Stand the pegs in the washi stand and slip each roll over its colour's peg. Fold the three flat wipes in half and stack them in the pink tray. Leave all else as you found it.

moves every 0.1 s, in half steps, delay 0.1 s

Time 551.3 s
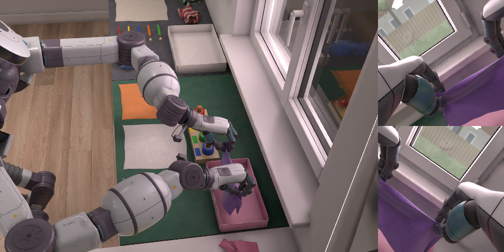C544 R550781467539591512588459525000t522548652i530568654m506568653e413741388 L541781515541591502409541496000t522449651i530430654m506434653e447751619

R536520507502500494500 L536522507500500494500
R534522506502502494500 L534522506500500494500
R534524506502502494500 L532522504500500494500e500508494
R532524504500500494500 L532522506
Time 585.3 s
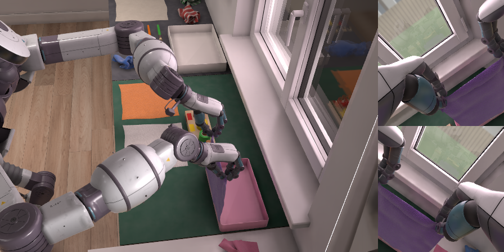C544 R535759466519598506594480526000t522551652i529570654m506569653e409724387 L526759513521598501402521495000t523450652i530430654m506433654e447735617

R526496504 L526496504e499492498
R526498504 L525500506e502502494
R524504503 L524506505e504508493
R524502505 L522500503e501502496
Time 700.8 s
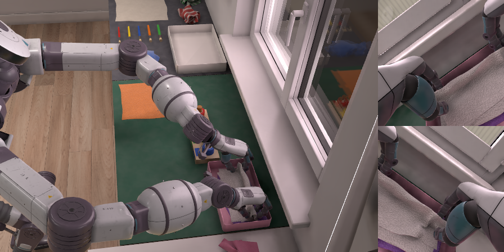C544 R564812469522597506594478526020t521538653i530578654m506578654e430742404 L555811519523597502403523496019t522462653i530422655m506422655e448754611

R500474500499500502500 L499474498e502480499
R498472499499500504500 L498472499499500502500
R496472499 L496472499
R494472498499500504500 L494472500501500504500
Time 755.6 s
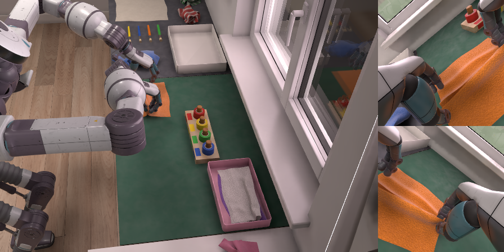C544 R463812601499600500596501527000t521552652i529570654m506569653e457731482 L454813651500600503400500494052t521478653i530406654m506406654e329744706

R500490500 L500494500
R500492500 L500494500
R500494500 L500496500
R500494500 L500496500
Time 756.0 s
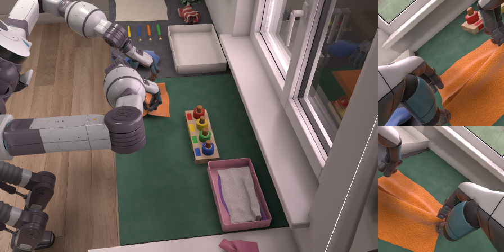C544 R463810601499600500596501527000t521552652i529570654m506569653e457730482 L454812651500600503400500494052t521478653i530406654m506406654e329744706

hold
hold
hold
R500496500
R498492499
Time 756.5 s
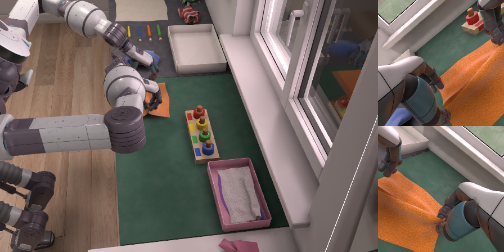C544 R463809601499600500596501527000t521552652i529570654m506569653e457730482 L454811651499600503400500494052t521478653i530406654m506406654e329744706

R498488499
R498488499
R496484499
R496480499
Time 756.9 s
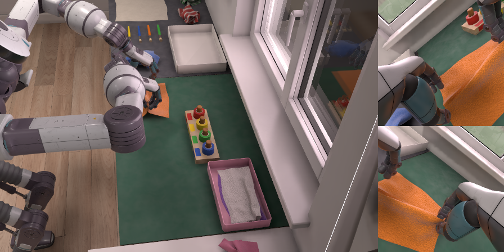C544 R463806601499600500596501527000t521552652i529570654m506569653e457729482 L454811651499600503400500494052t521478653i530406654m506406654e329744706

R496478499
R496478499e498484501
R498482499e498484499
R498484499e498488499
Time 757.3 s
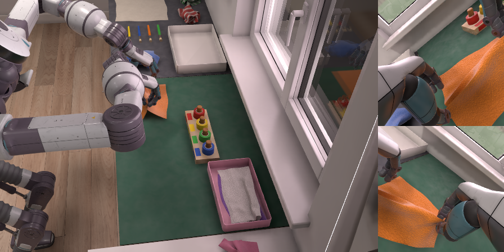C544 R462802600499600500596501527000t521552652i529570654m506569653e456726481 L454811651499600503400500494052t521478653i530406654m506406654e329744706

R498488499e499490498
R500492500
R500496500
hold
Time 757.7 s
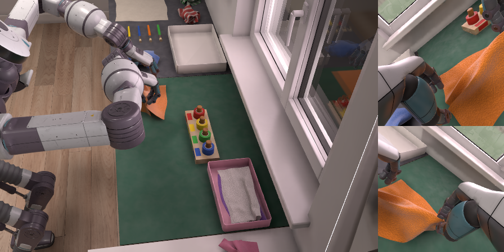C544 R462800600499600500596501527000t521552652i529570654m506569653e456724481 L454811651499600503400500494052t521478653i530406654m506406654e329744706

R500500500
hold
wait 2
L502504494t500502500i500498500m500498500
L504506489t500503500i500497500
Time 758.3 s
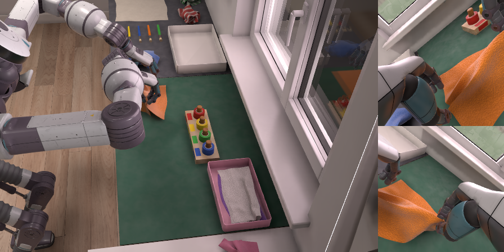C544 R462800600499600500596501527000t521552652i529570654m506569653e456724481 L454811650500600503400500494053t521479653i530406654m506405654e329744706

L503510482501500498500m500498500
L504510480
L505512483501500498500
L505514485501500498500
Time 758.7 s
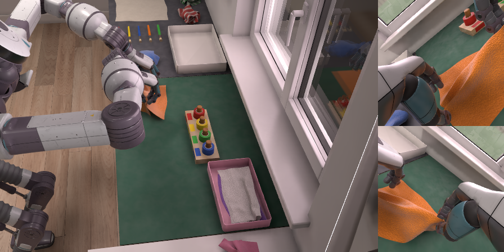C544 R462800600499600500596501527000t521552652i529570654m506569653e456724481 L455814647501600504400501494057t521481653i530403654m506403654e332744706

L502518486
L501520490
L502520494
L501516498
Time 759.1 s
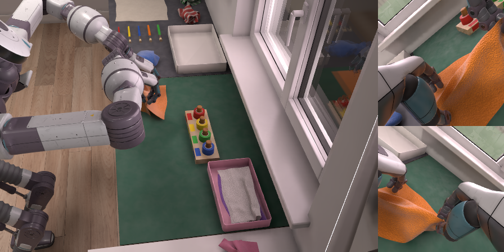C544 R462800600499600500596501527000t521552652i529570654m506569653e456724481 L456818644501600504400501494057t521481653i530403654m506403654e334745706

L500508500
hold
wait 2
Lt500504501i500496501m500497500
Lt500508501i500493501m500493500
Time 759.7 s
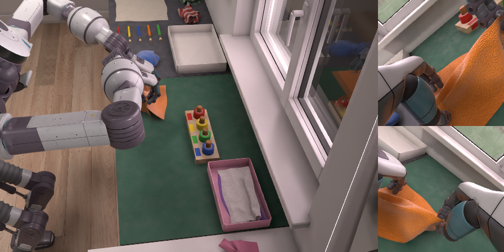C544 R462800600499600500596501527000t521552652i529570654m506569653e456724481 L456818644501600504400501494058t521481653i530402654m506402654e335745706

Lt501513500i500491500m500490500
Lt501518499i500489499m500489500
Lt501520499i500486499m500489500
Lt500517499i500488500
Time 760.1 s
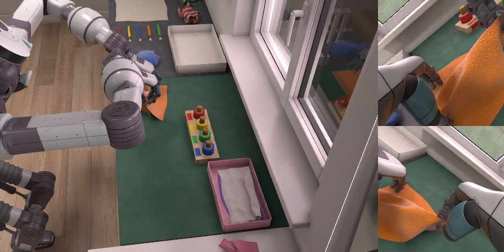C544 R462800600499600500596501527000t521552652i529570654m506569653e456724481 L456819644501600504400501494089t522498653i530389654m506389654e335745706

Li500494500
Li500501500
Lt500493501i500505501m500502500
Lt500484502i500508501m500504500
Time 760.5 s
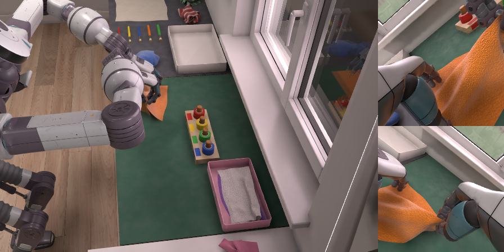C544 R462800600499600500596501527000t521552652i529570654m506569653e456724481 L456819644501600504400501494101t522507653i530385655m506386654e335745706

Lt500477502i500511501m500506500
L500502500t500481501i500510500m500505500
Lt500487500m500504500
Lt501493500m500503500
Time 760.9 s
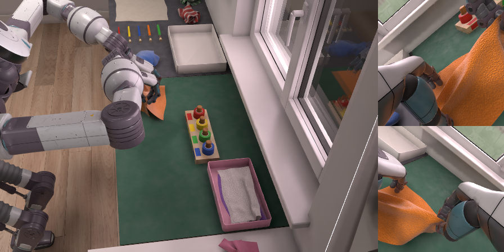C544 R462799600499600500596501527000t521552652i529570654m506569653e456724481 L455818644501600504400501494076t521491654i530396655m506393654e335745706

Lt501496500m500504500
Lt500498500
Lt500498500i500499500
Lt500499500
hold
Lt500502499i500496499m500494500
Lt501506499i500492499m500491500
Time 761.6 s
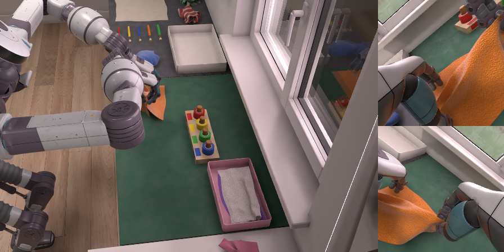C544 R462800600499600500596501527000t521552652i529570654m506569653e456724481 L456818644500600504400501494075t521491654i530395655m506396654e335745706

Lt501509499i500492500m500490500
Lt501509499m500493500
Lt500508500i500498500m500495500
Lt500505500m500496500
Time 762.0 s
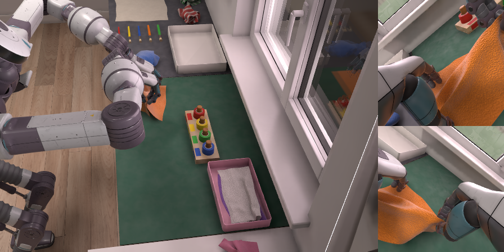C544 R462800600499600500596501527000t521552652i529570654m506569653e456724481 L456819644501600504400501494092t522499653i530386655m506387654e335745706

hold
Lt500501500
hold
Li500498500m500498500
Lt500505500i500495500m500494500
Lt500509499i500492500m500489500
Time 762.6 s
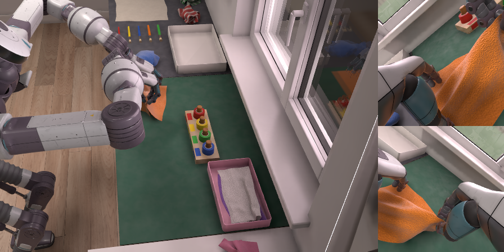C544 R462800600499600500596501527000t521552652i529570654m506569653e456724481 L456819644501600504400501494098t521502653i530384655m506383654e335745706

Lt500512499i500491500m500487500
Lt500511498m500490499
Lm501494499
hold
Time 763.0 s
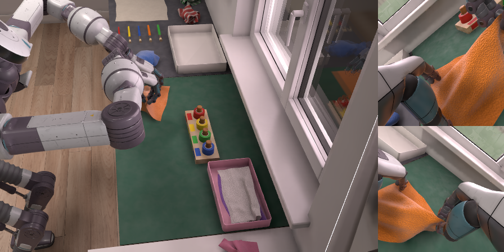C544 R462800600499600500596501527000t521552652i529570654m506569653e456724481 L456819644501600504400501494119t521515651i530374654m506369654e335745706

Lt500498501m500504501
Lt500495502m499506501
L502500501t500494502
Lt500494502i500505501m500502501
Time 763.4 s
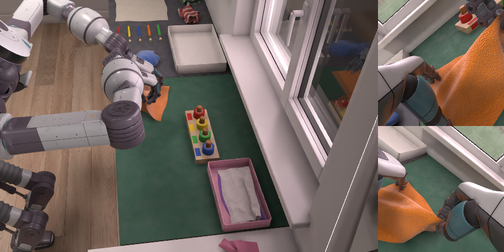C544 R462800600499600500596501527000t521552652i529570654m506569653e456724481 L456819644501600504400501494118t521512652i530375655m506373654e335745706

Lt500487503i500511501m500505500
Lt500483504i500513502m500506501
L502502501t500486503i500507501m500505500
Lt500493502i500502500
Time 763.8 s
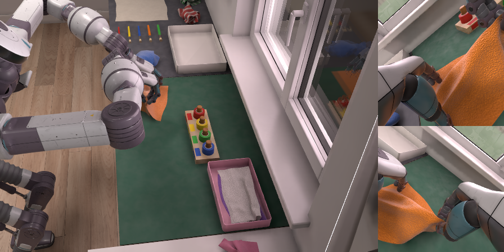C544 R462799600499600500596501527000t521552652i529570654m506569653e456724481 L456818644501600504400501494100t521503655i530387656m506379655e335745706

Lt501498500i500498499m500500499
Lt501501500i500497499m500499500
Lt501501500i500497499
Lt501501500
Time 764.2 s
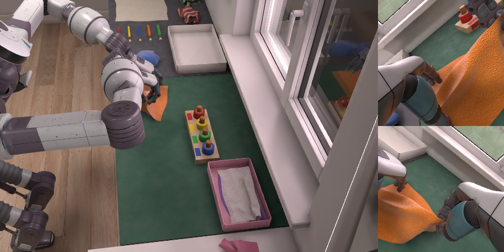C544 R462800600499600500596501527000t521552652i529570654m506569653e456724481 L456818644500600504400501494102t521504654i530384655m506378655e335745706

Lt501505499i500491500m500497500
Lt501506499i500491500m500496500
L500504500t501507498i500496499m500499499
L500498500t500500499i500506499m500505499
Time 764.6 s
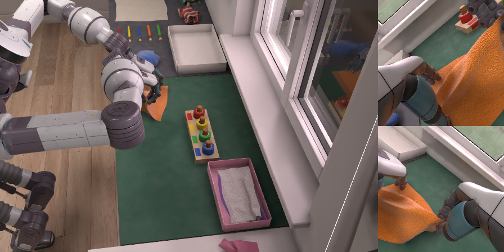C544 R462800600499600500596501527000t521552652i529570654m506569653e456724481 L456819644501600504400501494112t521508653i530376655m506375655e335745706

L500492500t500495500i500507499m500509500
L500486500t500491500i500506498m500510500
L500482500t500490500i500505499m500510500
L499482498t500489500i500508500m500510500
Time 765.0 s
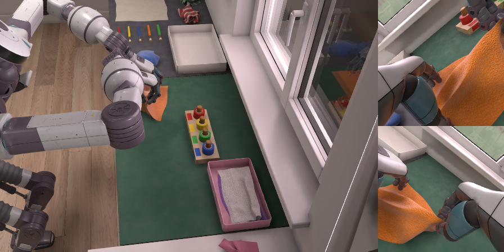C544 R462800600499600500596501527000t521552652i529570654m506569653e456724481 L456816644501600504400501494093t521500653i530385654m506387654e334745706

L499482498t500489500i500510500m500511500
L499482496501500498500t500489500i500510500m500511500
L499484496t500489500i500510500m500511500
L499490496499500498500t500490500i500510500m500510500
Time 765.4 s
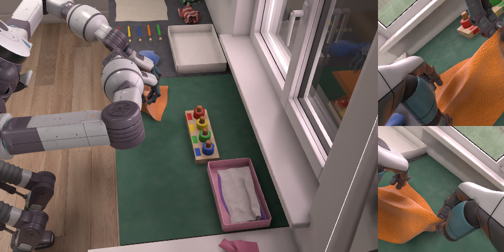C544 R462800600499600500596501527000t521552652i529570654m506569653e456724481 L456812644502600504400502494065t521486653i530398654m506402654e334745706

Lt500491500i500511500m500510500
L500498500500500500500t500491500i500511500m500511500
Lt500491500i500511500m500511500
Lt500490500i500511500m500510500
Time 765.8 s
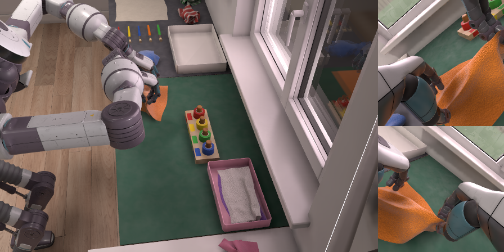C544 R462800600499600500596501527000t521552652i529570654m506569653e456724481 L456812643503600504400503494040t521474653i530412654m506415654e334745706

Lt500490500i500506500m500504500
Lt500491500i500504500m500503500
Lt500496500i500503500
Lt500500499i500501500m500501500
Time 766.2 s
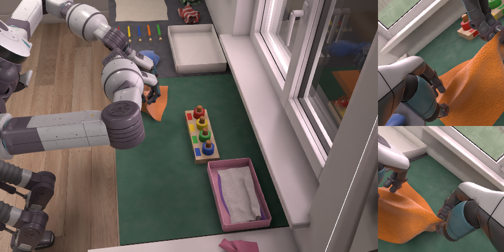C544 R462800600499600500596501527000t521552652i529570654m506569653e456724481 L456812643502600504400503494022t521464653i530420654m506421654e334745706

Lt501493498i500505499m500503499
Lt500498500i500501500m500501500
Lt500497500i500502500m500501500
Lt500492498i500505498m500503499
Lt500501500i500499500m500499500
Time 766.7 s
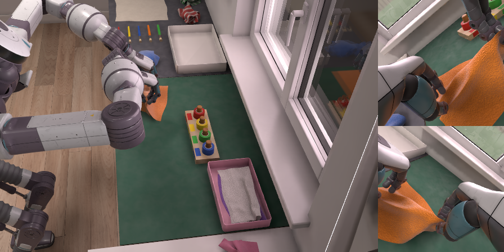C544 R462800600499600500596501527000t521552652i529570654m506569653e456724481 L456812643502600504400503494017t522460653i530423654m506423654e334745706

hold
hold
hold
hold
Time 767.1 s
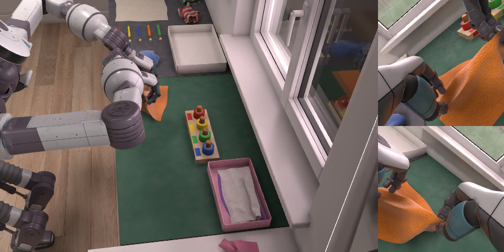C544 R462800600499600500596501527000t521552652i529570654m506569653e456724481 L456812643502600504400503494019t522462653i530422654m506422654e334745706

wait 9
L500506500
L500510500
L500512500
L500510500
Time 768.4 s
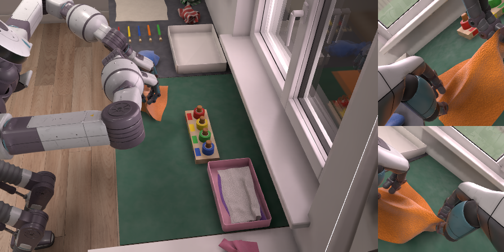C544 R462800600499600500596501527000t521552652i529570654m506569653e456724481 L456813643502600504400503494019t522462653i530422654m506422654e334745706

L500510500
L500512500
L500512500
L500512500
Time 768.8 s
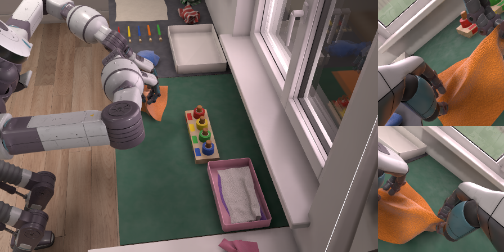C544 R462800600499600500596501527000t521552652i529570654m506569653e456724481 L456816643502600504400503494019t522462653i530422654m506422654e334745706

L500512500
L500512500501500498500
L500510500
L500510500
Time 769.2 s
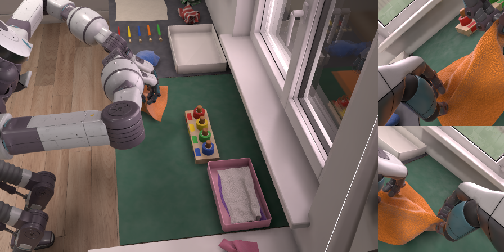C544 R462800600499600500596501527000t521552652i529570654m506569653e456724481 L456818643503600504400503494020t522462653i530421654m506422654e334745706

Lt499501501
hold
Lm500500501
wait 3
Lt500498500m500503499
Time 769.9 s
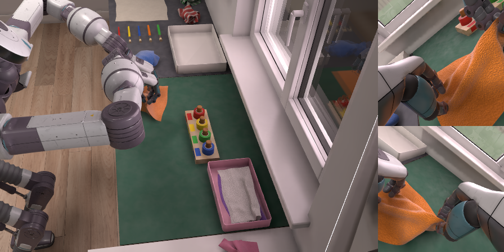C544 R462800600499600500596501527000t521552652i529570654m506569653e456724481 L456818643503600504400503494020t521462653i530421654m506422655e335745706

Lt500495500i500504500m500506499
L500506500501500498500
L499506502501500496500i500504500m500504500
L499506502500500494500t500497499m500499500
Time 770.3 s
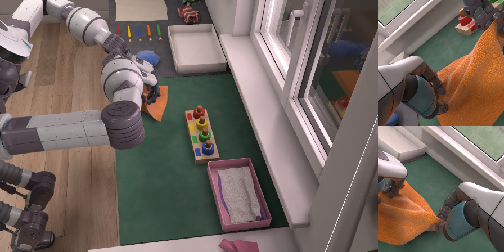C544 R462799600499600500596501527000t521552652i529570654m506569653e456724481 L456818643504600504400504494013t521460654i530425654m506428654e334745706

Lt501491497i500503499m500501499
L501508502501500496500t501485496i500507498m500503499
L502508501501500496500t502482495i500509497m500505499
Lm500504499
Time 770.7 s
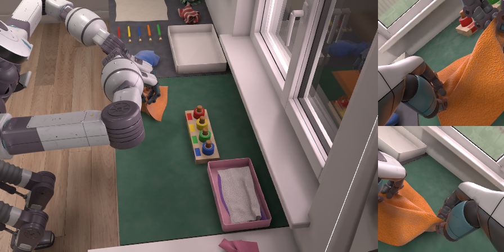C544 R462800600499600500596501527000t521552652i529570654m506569653e456724481 L456819643507600504400507494000t522448651i530431653m506430653e333745706

Lm500503499
L502500501499500498500t500496499
Lt500498499i500502499
Lt501500500i500501500m500499501
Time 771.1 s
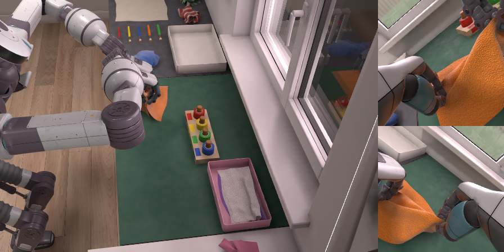C544 R462800600499600500596501527000t521552652i529570654m506569653e456724481 L456819643508600504401508494000t522445650i530431653m506433652e332745706

Lt500502501i500500501m500498501
Lt500503502i500499501
Lt500504502
Lt500504501
Lt500505501i500499500
Lm500499501
L500498500t500510502i500495501m500494501
L500494500t500519502i500487501m500486501
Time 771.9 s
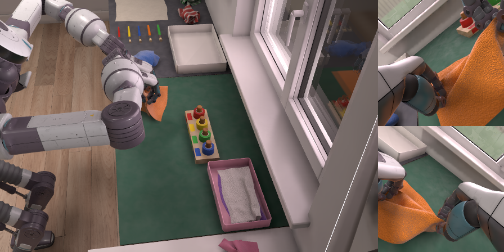C544 R462800600499600500596501527000t521552652i529570654m506569653e456724481 L456819643508600504401508494000t521448651i530429654m506430654e332745706

L500492500501500502500t500523502i500483501m500482501
L500490500t500518501i500486500m500485500
L500488500m500492500
L500490500499500502500
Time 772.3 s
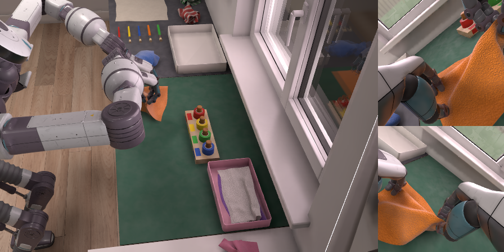C544 R462800600499600500596501527000t521552652i529570654m506569653e456724481 L456817643507600504400507494041t521472654i530411655m506411655e332745706

L500490500t500501500
L500490500499500502500
L498490499499500504500
L498488499
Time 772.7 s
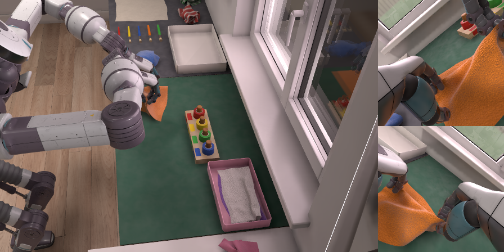C544 R462800600499600500596501527000t521552652i529570654m506569653e456724481 L456815643506600504400506494044t521475654i530410655m506410655e333745706

L500488500501500502500
L500490500501500502500
L500490500
L498492499499500502500
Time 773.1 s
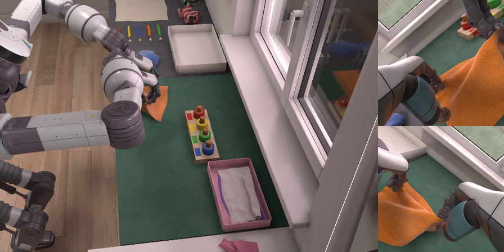C544 R462800600499600500596501527000t521552652i529570654m506569653e456724481 L456812643504600504400504494044t521475654i530410655m506410655e333744706

L498494499
L500498500499500502500
hold
hold
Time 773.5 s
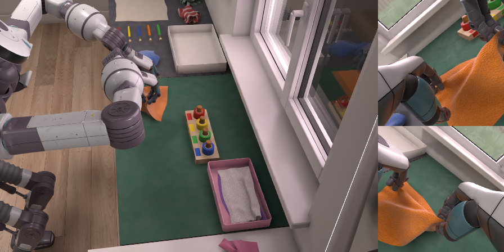C544 R462800600499600500596501527000t521552652i529570654m506569653e456724481 L455811643503600504400503494044t521475654i530410655m506410655e333744706

L500506500t500501500i500499500m500499500
L501510498t500504500i500496500m500495500
L501514498t500505500i500495500m500495500
L501514498m500496500
